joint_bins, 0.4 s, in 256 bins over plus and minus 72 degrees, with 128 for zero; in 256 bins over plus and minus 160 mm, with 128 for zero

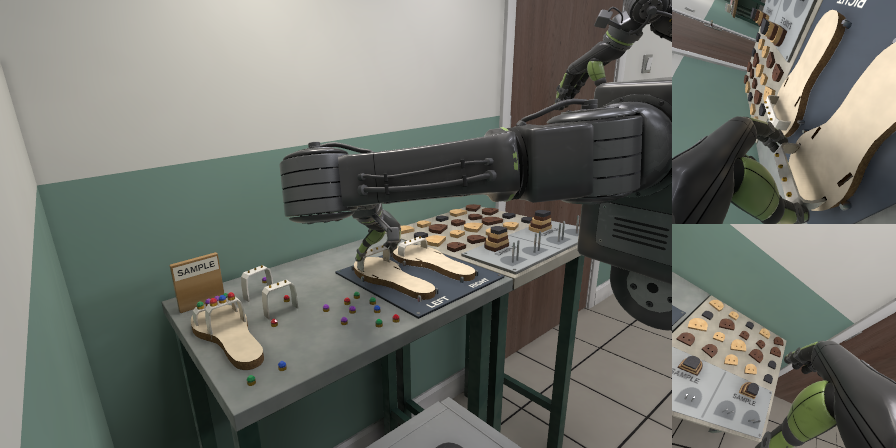R joints 121 68 -78 121 -89 96 -127, 394 -271 350, 0 0 -100, 100 0 0, 96, tips 15 -12 123, 21 106 124, 4 106 125, -13 107 122, -28 104 102. L joints 84 61 -101 102 89 -28 -52, 534 221 55, 50 8 -86, -16 99 0, 75, tips 14 -2 125, 23 -93 126, 6 -91 125, -11 -43 56, -22 -42 51. Torso joints 381. Camera -267 688 424, 86 -40 -30, -44 -90 -7

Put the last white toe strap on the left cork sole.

128 128 128 128 128 128 128 255 128 128 128 128 128 128 128 128 128 128 128 128 128 128 128 127 122 132 115 151 114 115 160 128 128 128 128 128 128 128 128 128 128 128 128 128 128 128 128
